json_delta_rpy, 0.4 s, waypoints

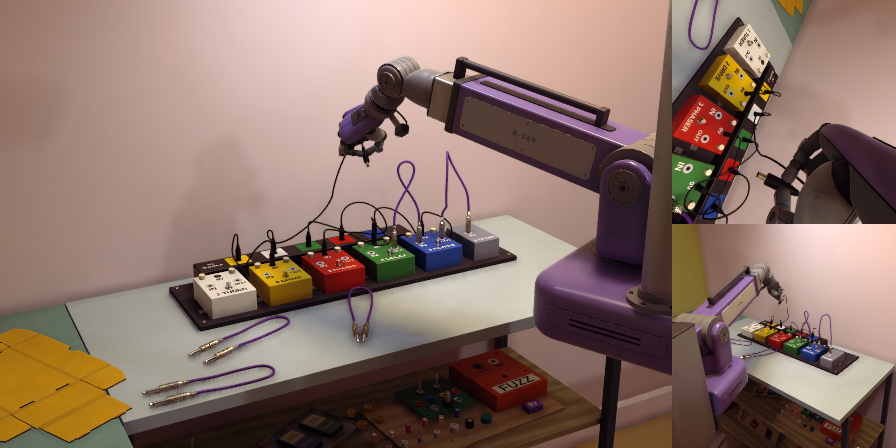R 676 -66 298, 23 -61 -76, 79 57 -22, 0, tips 17 37 105, 20 56 103, 7 33 70, -8 28 65, -17 31 57. Base. Camera -451 1340 797, 61 -71 -34, -76 -65 -2

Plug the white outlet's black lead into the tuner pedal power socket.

{"arm": {"position": {"x": 121.5, "y": 77.2, "z": -18.3}, "rotation": {"roll": -8.7, "pitch": -11.1, "yaw": -5.0}, "thumb": {"thumb_x": 2.5, "thumb_y": 17.3, "thumb_z": -12.1}, "index": {"index_x": 3.6, "index_y": -15.1, "index_z": -10.9}, "middle": {"middle_x": -0.1, "middle_y": 0.0, "middle_z": 0.3}, "ring": {"ring_x": -0.5, "ring_y": 0.4, "ring_z": -0.9}, "little": {"little_x": 0.7, "little_y": 0.0, "little_z": 0.7}}, "base": {"forward": 0.0, "left": -0.1, "turn_left": 0.0}}
